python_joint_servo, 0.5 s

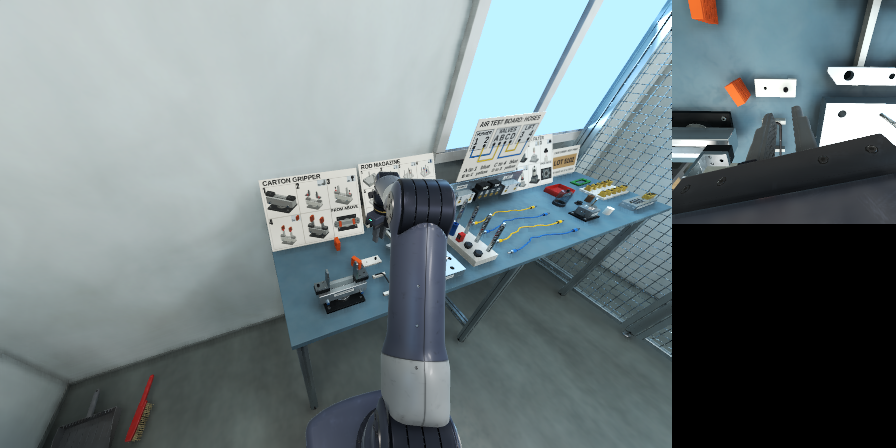R joints 17 47 59 0 75 -42, 598 -160 992, -1 0 -100, 42 -91 -1, 22. Torso joints 512. Base. Camera 26 134 1550, 76 -17 -62, -22 -98 0
arm.servo_j([0.289, 0.825, 1.022, 0.002, 1.301, -0.725])
arm.gripper.move(0.022)
torso.move(0.512)
base.move(0.000, 0.000, 0.000)

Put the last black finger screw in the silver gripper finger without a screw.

arm.servo_j([0.293, 0.911, 1.077, 0.002, 1.159, -0.768])
